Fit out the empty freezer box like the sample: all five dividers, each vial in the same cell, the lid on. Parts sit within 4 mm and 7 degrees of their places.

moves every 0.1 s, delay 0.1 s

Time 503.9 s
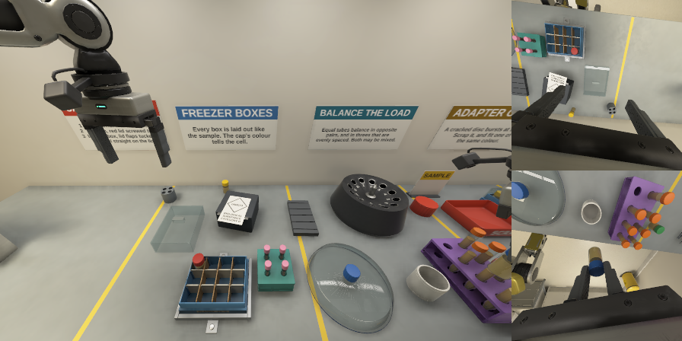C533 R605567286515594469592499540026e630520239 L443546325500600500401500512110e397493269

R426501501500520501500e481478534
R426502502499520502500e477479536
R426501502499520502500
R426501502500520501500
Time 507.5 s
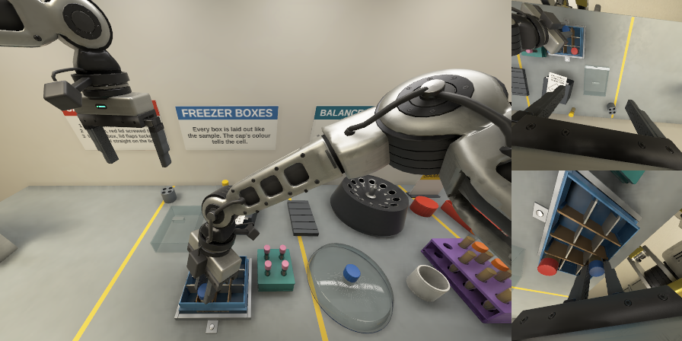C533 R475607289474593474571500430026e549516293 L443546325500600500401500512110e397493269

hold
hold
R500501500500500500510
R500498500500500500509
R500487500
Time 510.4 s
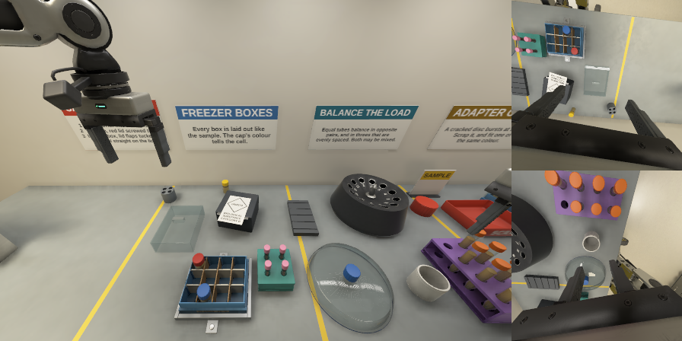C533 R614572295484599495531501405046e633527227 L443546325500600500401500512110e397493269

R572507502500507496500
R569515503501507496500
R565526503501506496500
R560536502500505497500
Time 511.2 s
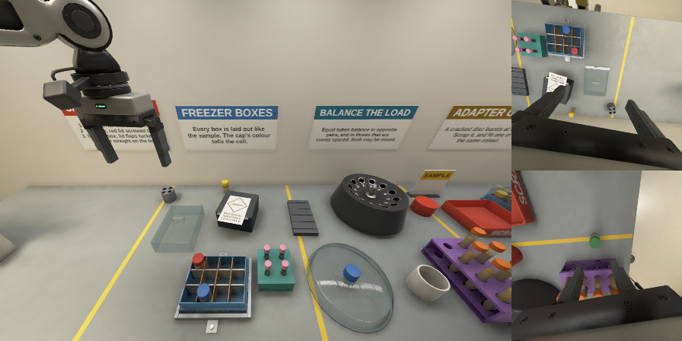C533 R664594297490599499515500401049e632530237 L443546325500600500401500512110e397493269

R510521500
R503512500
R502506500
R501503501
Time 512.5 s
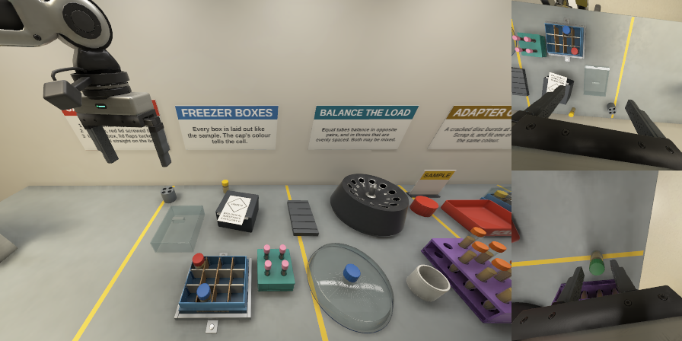C533 R667609297492600499514500401049e631535242 L443546325500600500401500512110e397493269

hold
R500500500
hold
R500498500
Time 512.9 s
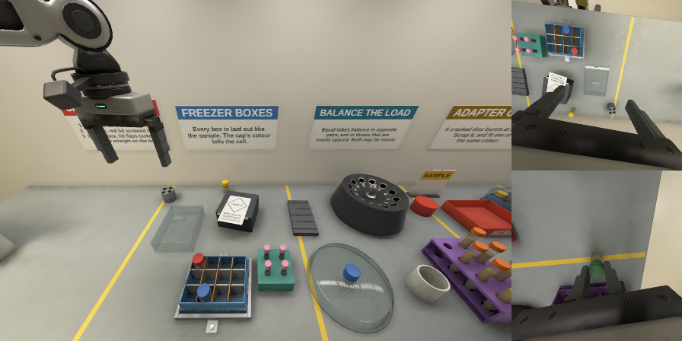C533 R667610297492600499514500401026e631535242 L443546325500600500401500512110e397493269

R500488500500500500496
R500475500
R500464500
R498458500
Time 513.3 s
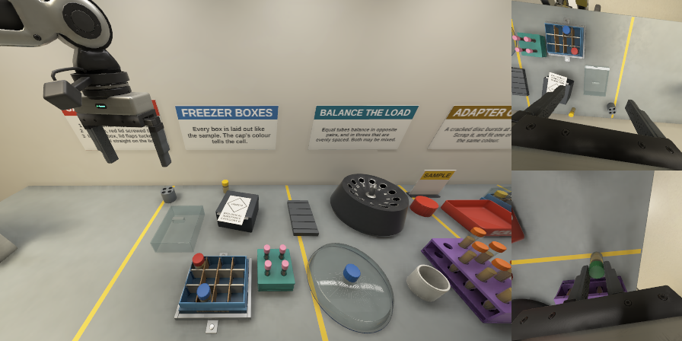C533 R667601297492600499514500401026e631532239 L443546325500600500401500512110e397493269

R494455500
R487454500
R475453500500498501500
R464452500500497501500
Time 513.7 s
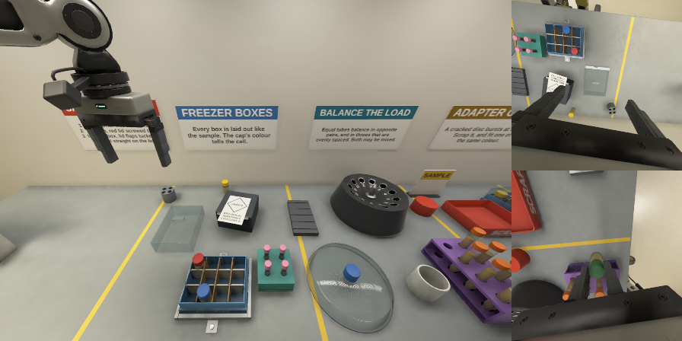C533 R663583297492600499515500401026e632529236 L443546325500600500401500512110e397493269

R454453501500497500500
R447458501499497500500
R441470500499497501500
R435481501500496501500
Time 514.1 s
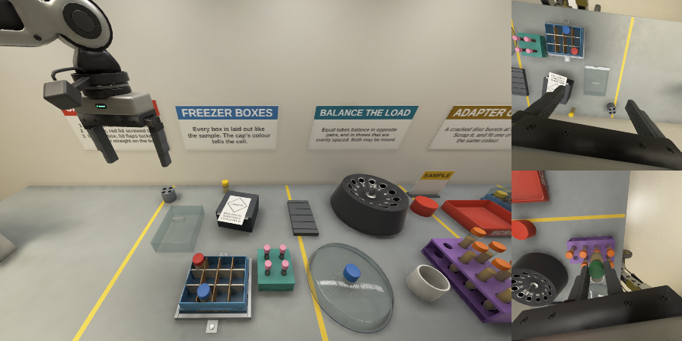C533 R644564297492600499519500402026e633527230 L443546325500600500401500512110e398493269

R432491501500496501500
R430497501499496501500
R429501501499496502500e498491509
R429502501499495502500e496487516
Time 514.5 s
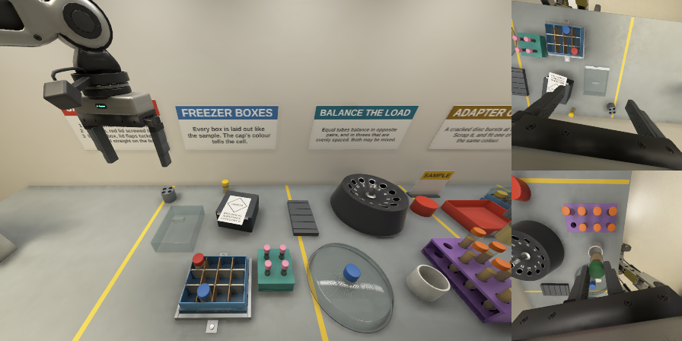C533 R615561297493600498525500403026e633526230 L443546325500600500401500512110e398493269

R430501501500495501500e494484521
R430501501500496501500e491482527
R429501501500496502500e487479532
R429501501499496502500
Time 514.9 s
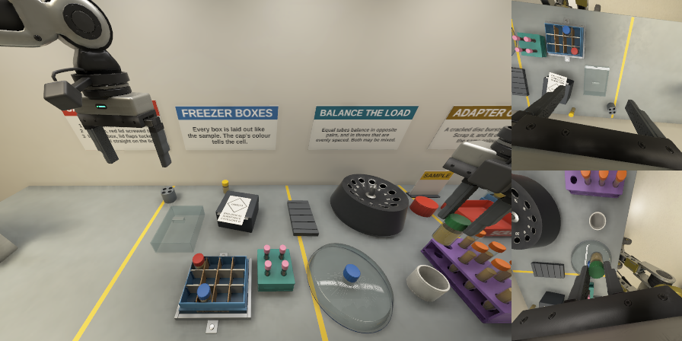C533 R586561298493600498531500405026e630520238 L443546325500600500401500512110e397493269

R429501501499496501500
R429501501499496501500
R429501501500496501500e466476544
R429501500500496502500e459476543
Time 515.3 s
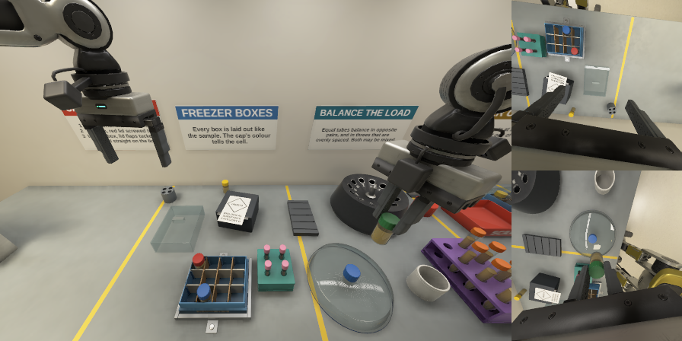C533 R554561298493600497537500407026e617507259 L443546325500600500401500512110e397493269

R428501500499496502500
R428502501499496501500
R429504502500496501500
R429507501500496502500
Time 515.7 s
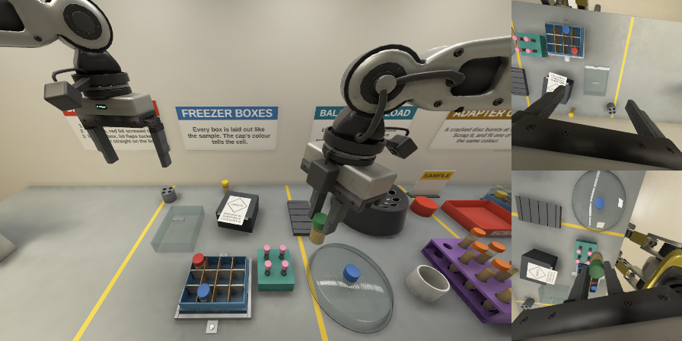C533 R528561298494600497542500409026e602501272 L443546325500600500401500512110e397493269

R432516500499496502500
R436527500499496501500
R442539501500496501500
R449545501500497501500
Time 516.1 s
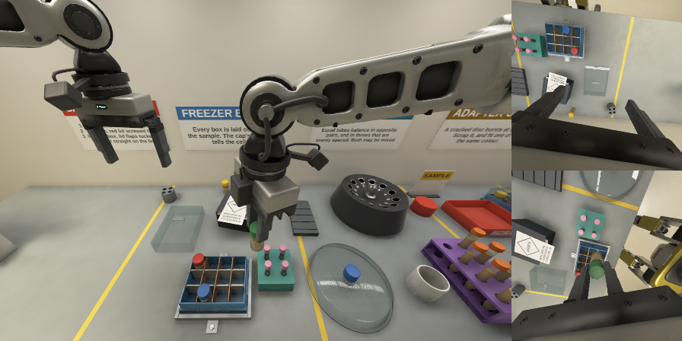C533 R501569299493600496547500412026e577500285 L443546325500600500401500512110e398493269

R459544500500498501500
R468539500500498501500
R480530500
R491521500
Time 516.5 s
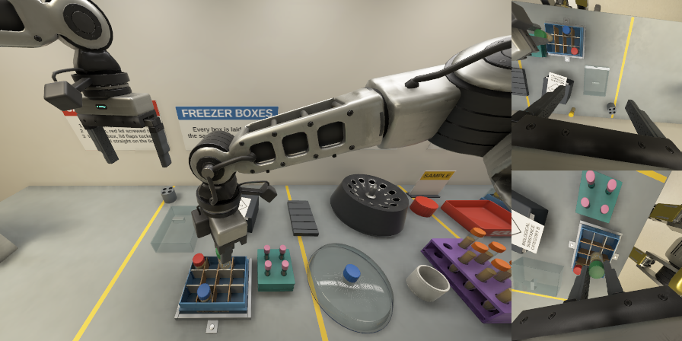C533 R485587299493600496550500414026e557511292 L443546325500600500401500512110e398493269

R498512500
R499506500
R499503499
hold
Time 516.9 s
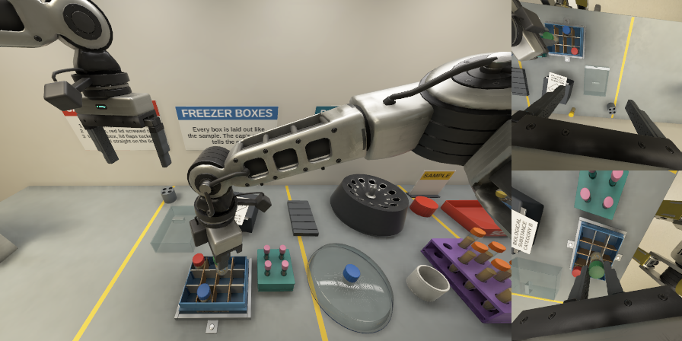C533 R484591299493600496550500414026e556512293 L443546325500600500401500512110e397493269

R500501500
hold
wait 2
R500508499499500501500
R500516498
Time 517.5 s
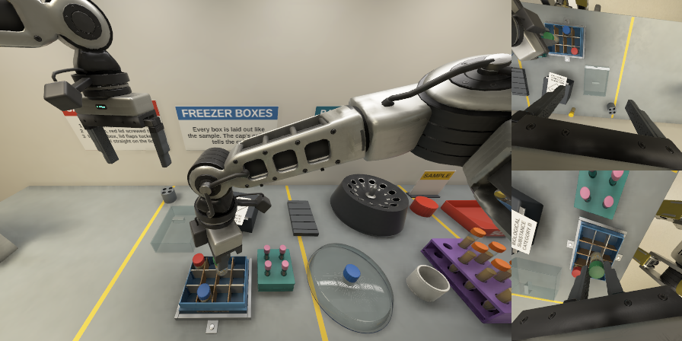C533 R484591299492600496550500414026e556513293 L443546325500600500401500512110e397493269

R501519498499500501500
R500518499
R500518500
R500517500
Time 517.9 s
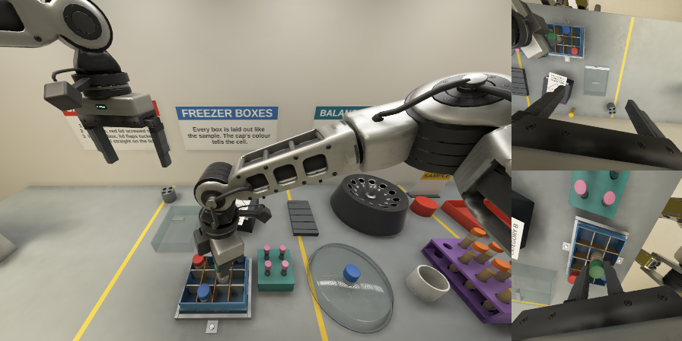C533 R484598298491599495550500414026e556517294 L443546325500600500401500512110e397493269

R500516500
R500514500
R500512500
R500509501
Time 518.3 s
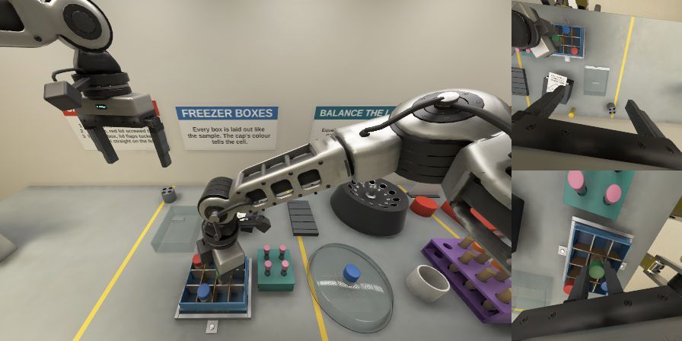C533 R484606298491599495550500414026e554521295 L443546325500600500401500512110e397493269

R500505501
hold
hold
R500500499500500500510
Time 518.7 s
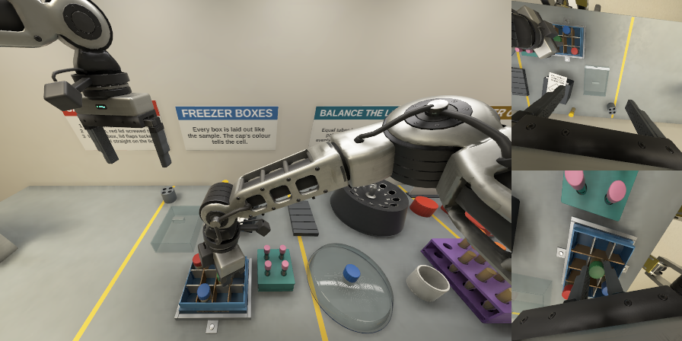C533 R484608298491599495550500414026e554522295 L443546325500600500401500512110e397493269

R500500500500500500508
hold
hold
R500494499
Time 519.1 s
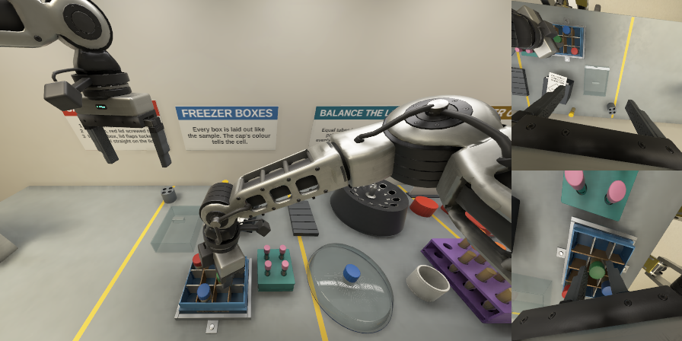C533 R484608298491599495550500414034e554522295 L443546325500600500401500512110e397493269

R500483499
R508474499500498500500
R521472497500493499500
R537474493500488499500
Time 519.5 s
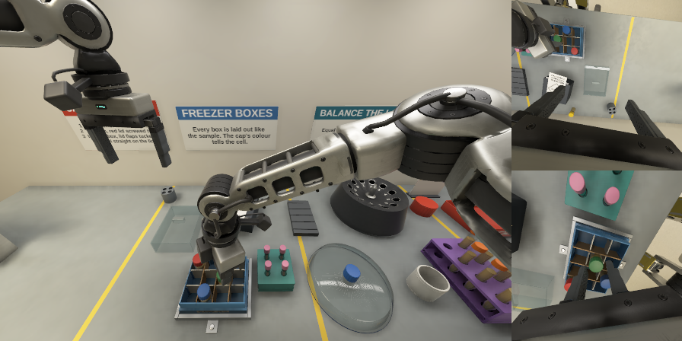C533 R485601298491599495551500414034e556518295 L443546325500600500401500512110e398493269

R551479490501484499500
R559484488501482499500e554483485
R562488488501480498500
R563490488501480498500
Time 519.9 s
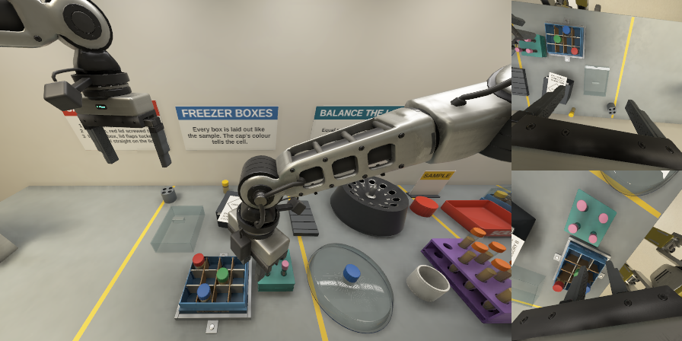C533 R505592294494600495568501427034e575510290 L443546325500600500401500512110e397493269

R564492488501480498500
R564493487501480499500
R564491487501479499500
R563490488501479498500
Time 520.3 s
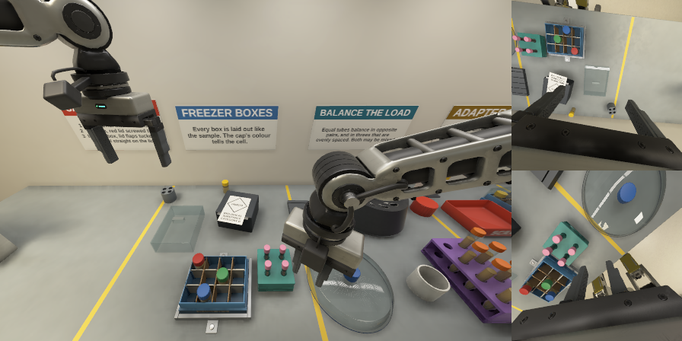C533 R535587289497600496588501453034e607510273 L443546325500600500401500512110e397493269

R563489489502480498500e550510444
R563489489502480499500e546516437
R562489488501480499500e539522435
R556490489501482499500
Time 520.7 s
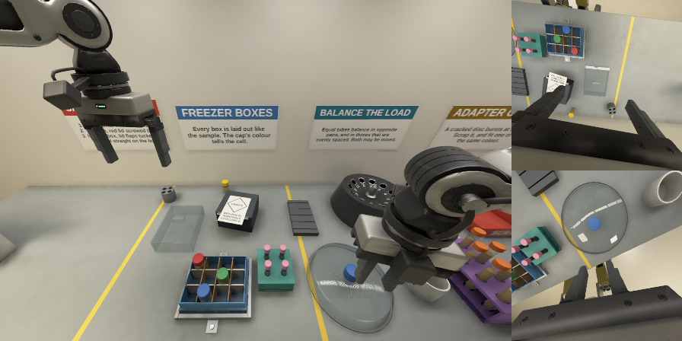C533 R561582284499600498598501481034e627516247 L443546325500600500401500512110e397493269

R548491491501485499500
R538493493501488499500
R528495496500491499500
R517498498500495499500
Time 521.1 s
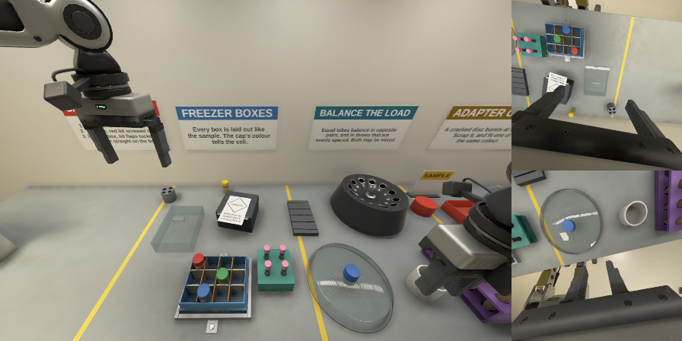C533 R580579280499600500600501502034e633527229 L443546325500600500401500512110e397493269

R508499499500498499500
hold
hold
hold
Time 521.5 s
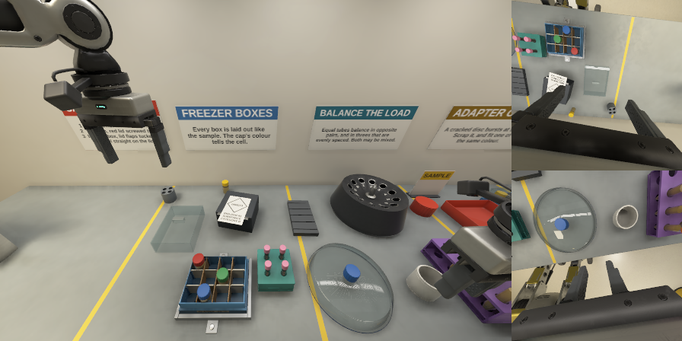C533 R583578280500600500600500505034e633528227 L443546325500600500401500512110e397493269

L494500489
L487500477
L479500465
L474500457
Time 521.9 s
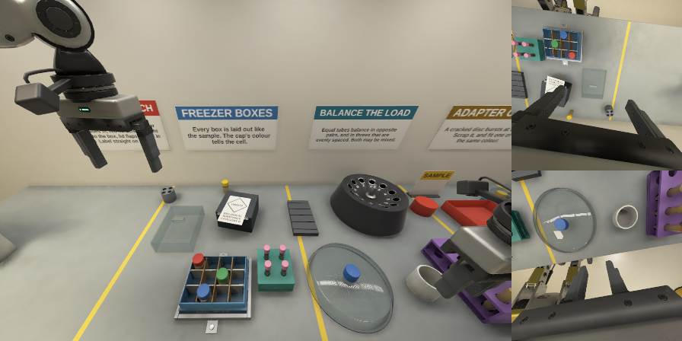C533 R583579280500600500600500505034e633528228 L438546316500600500401500512110e391497262

L473500455
L475500458
L481501468
L487501478
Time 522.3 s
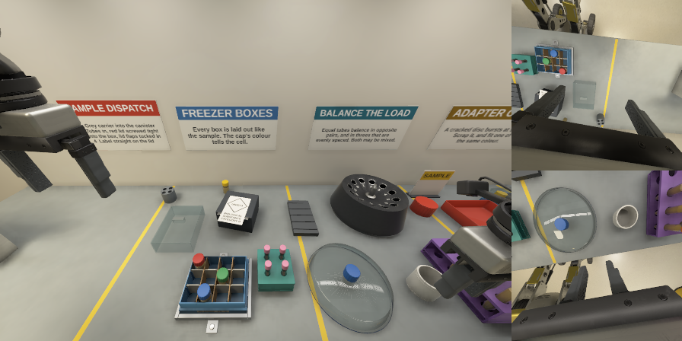C533 R583579280500600500600500505034e633528228 L428546299501600501401501512110e379513250

L493500489
hold
L500500499
hold
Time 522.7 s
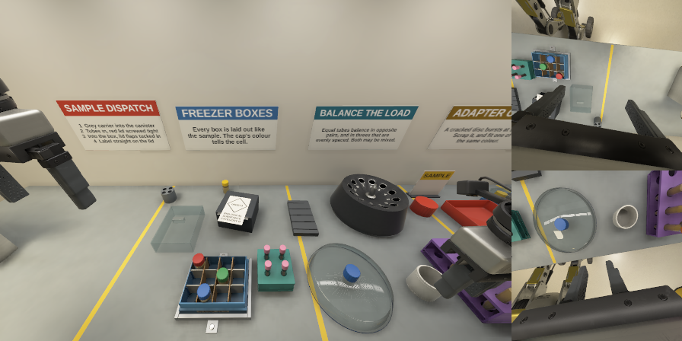C533 R583579280500600500600500505034e633528228 L427546296500600500401500512110e378517249

L500500500
hold
L500501502500499499500
L499502503500498498500
L498503504501497497500
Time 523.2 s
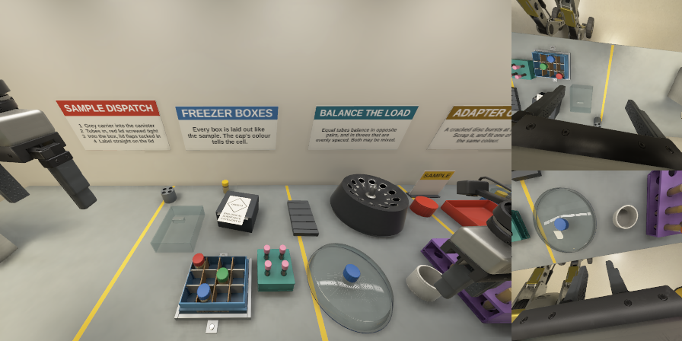C533 R583579280500600500600500505034e633528228 L426547297502600500401501511110e378518249

L497504505501497496500
L497505507501496495500e497510497
L497507509501495495500e497509496
L497508510502495494500e497511496
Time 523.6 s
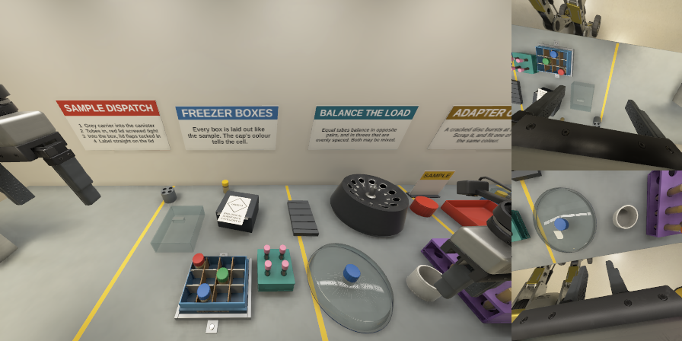C533 R583578280500600500600500505034e633528228 L425549299507600502400507506110e377521249

L497510511502495493500e497514497
L498511513502494492500e498516500
L499512515502494492500e498518501
L501513517502495491500e498520503
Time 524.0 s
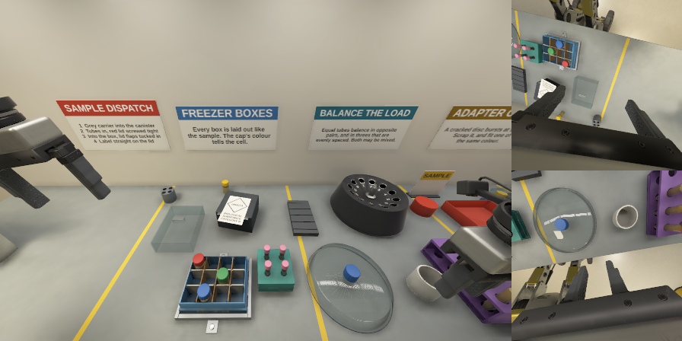C533 R583579280500600500600500505034e633528228 L424553305518598505402518498110e376526248

L503515518502495491500
L505516520502495491500e500520506
Re499499500 L507518521501496492500e502519509
L511518523501497492500e502519513
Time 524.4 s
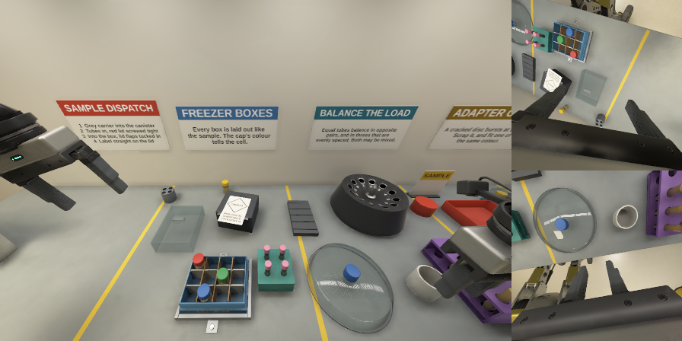C533 R583579280500600500600500505034e633528228 L426560313530595510405531492110e375535250

L515517525502498492500e504519515
L517518524502499493500e506518517
L520517525502500495500e507513520
L524517526502501496500e509512523
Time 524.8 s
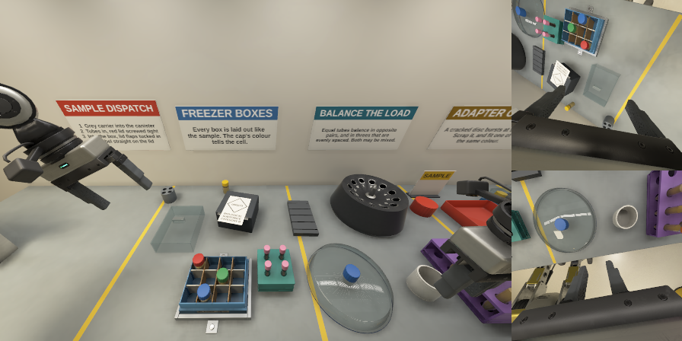C533 R583579280500600500600500505034e633528228 L434568324541590512410542491110e378545259

L526516526502501497500e510509524
L528515525503502498500e511505524
L528513524504503500500e512501525
L529512523504503501500e513498525
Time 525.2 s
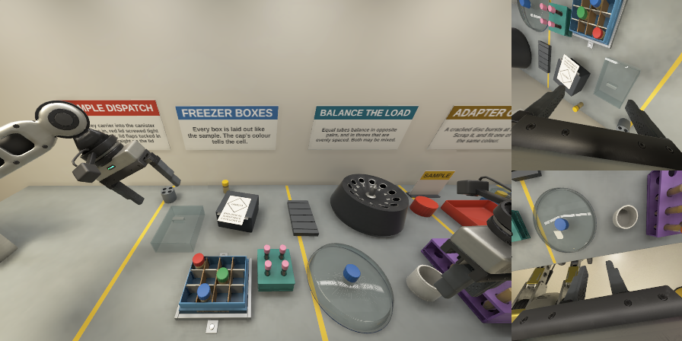C533 R583578280500600500600500505034e633528228 L444574334544589514411545494110e382547267

L528511522504504503500e515495527
L527509522505504504500e516492527
L524508521505504505500e515488524
L521506520506504507500e515485522
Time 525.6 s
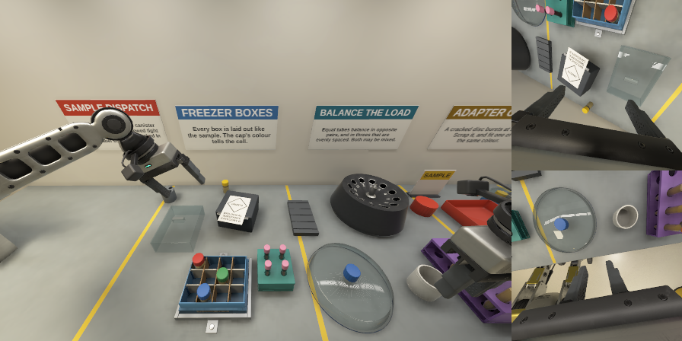C533 R583578280500600500600500505034e633528228 L455578343540590517409541502110e388545278

L518505519507504508500e515484520
L516503519507503508500e514482518
L512501519507503508500e514481517
L508500518507503509500e514481513
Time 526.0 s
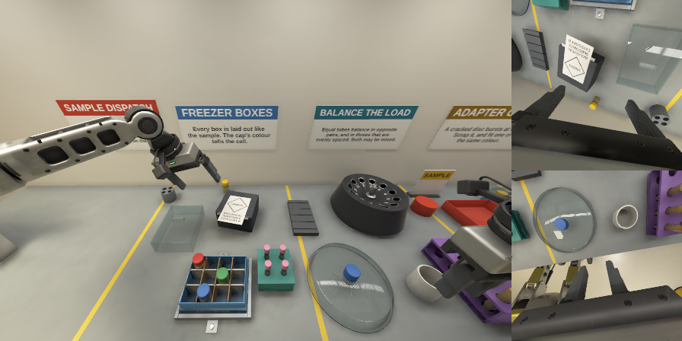C533 R583578280500600500600500505034e633527228 L463579352531592524405529511110e395538287

L505499517507502509500e513479511
R500501500e500499500 L502498516507502509500e512481509
L500496516507502508500e509482506
L499496514506502507500e509482505
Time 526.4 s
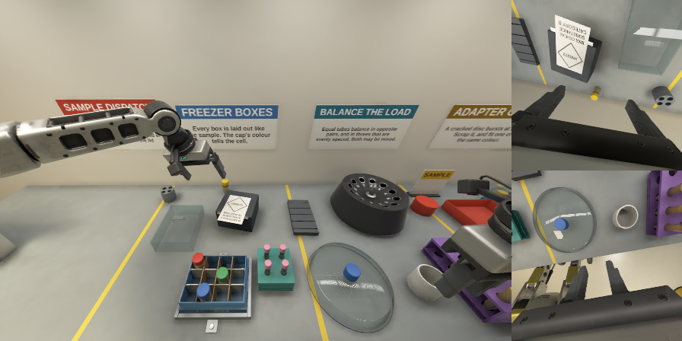C533 R583579280500600500600500505034e633528228 L465579360519592534402513517110e401528293

L497496513506501507500e508485504
L497495511505500506500e507488503
L497495509504500505500e505491502
L497496507503500504500e504492501
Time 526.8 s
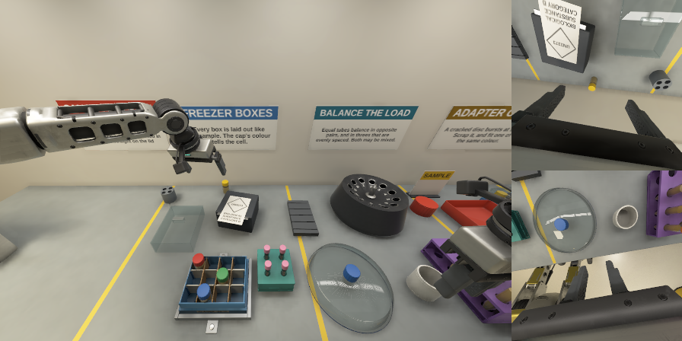C533 R583579280500600500600500505034e633528228 L463577365511591540402503518110e404523294

L498497505502501503500e503494501
L499498503e501497500
L499499501501500501500e501497500
hold
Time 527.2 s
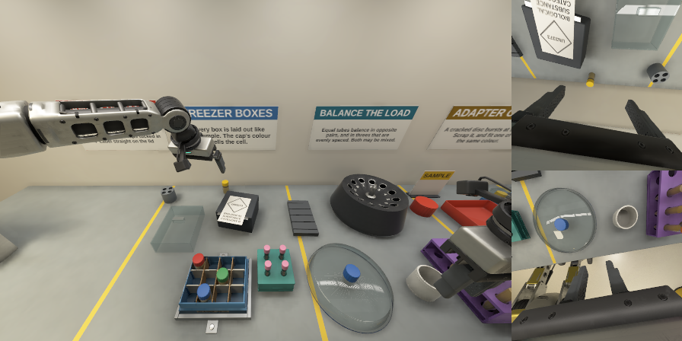C533 R583579280500600500600500505034e633528228 L463576366508590542402500519110e405521294

hold
hold
L504509508500500499481
L508519517501500499460
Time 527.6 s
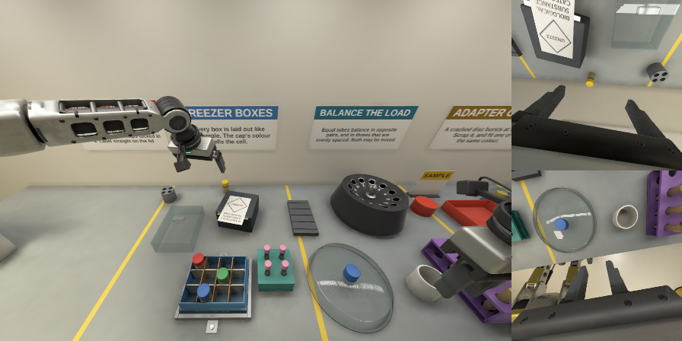C533 R583579280500600500600500505034e633528228 L463576367508590543402500519110e405521295

L512529526502501499460
L514533531503501499471
L514533530
L511529525502501500500
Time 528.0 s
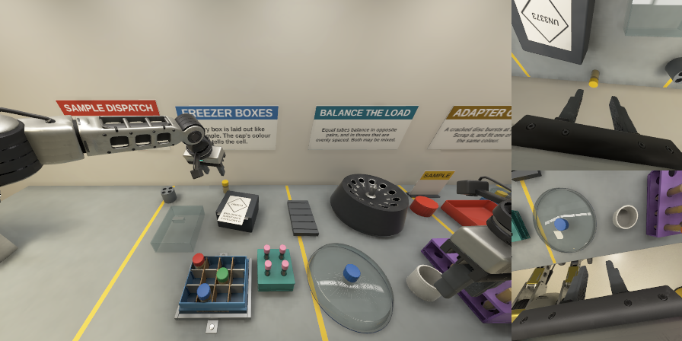C533 R583579280500600500600500505034e633528228 L469590379510589545402501520048e416529302

L507523518
L504517511
L502510506
L501505503
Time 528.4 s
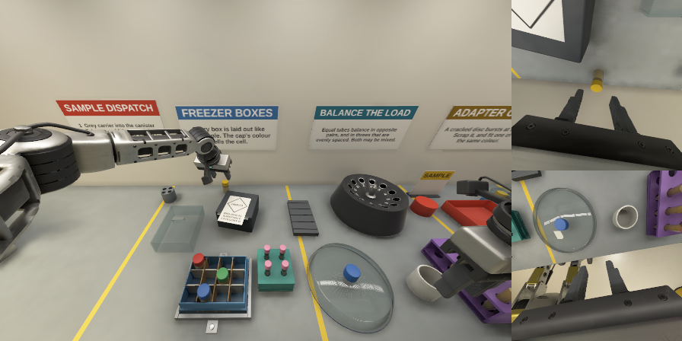C533 R583579280500600500600500505034e633528228 L471598385510588546402500521048e421534305

hold
hold
hold
L501508504e506500502
L502515508e510506504
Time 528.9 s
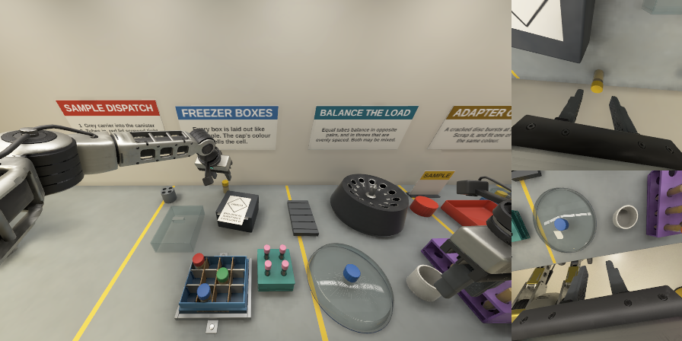C533 R583579280500600500600500505034e633528228 L471599385510588546402500521048e422534305

L502518509
L502517508
L501515507
L502511506
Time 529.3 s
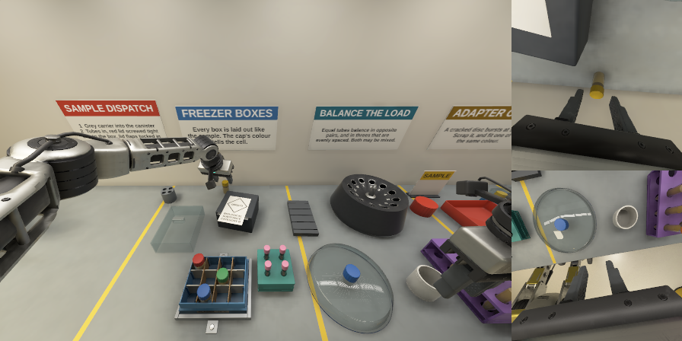C533 R583579280500600500600500505034e633528228 L472606389510588546402500521048e427539307

L501507504
L501504502500500500473
L500502501
hold
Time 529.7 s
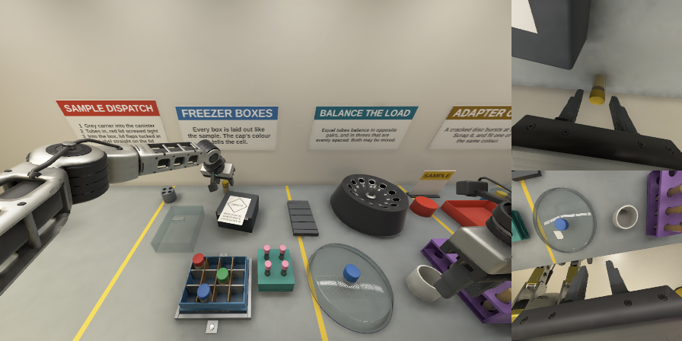C533 R583579280500600500600500505034e633528228 L472609390510588546402500521031e429540307

hold
L500498500
L499488500
L500476500
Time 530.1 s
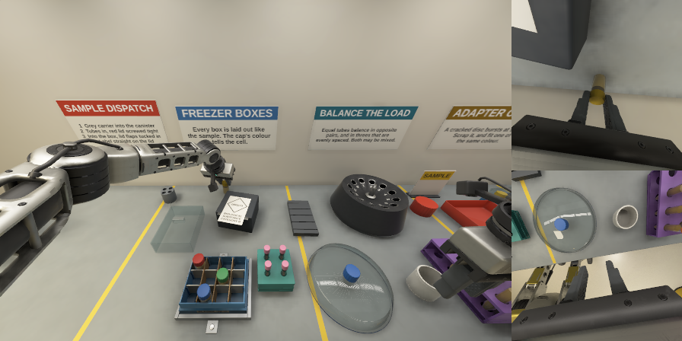C533 R583579280500600500600500505034e633528227 L472608390510588546402500521026e428540307

L500464500
L501459498500501500500e494478498
L503458491500504500500e489474495
L505461480500508500500
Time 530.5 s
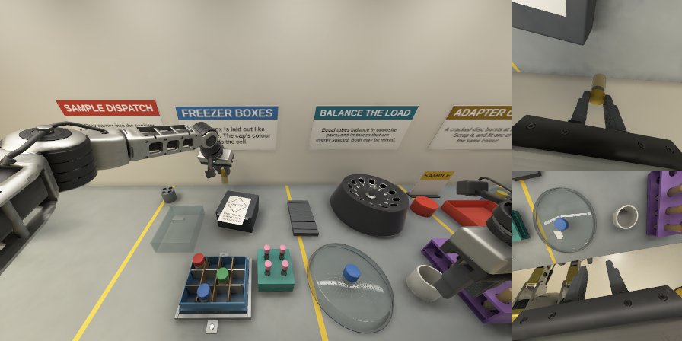C533 R583579280500600500600500505034e633528228 L473591389511588546403500523026e424530306

L509469464500515500500
L514477449500521500500
L517487439499525500500
L518493435499527500500e470494481
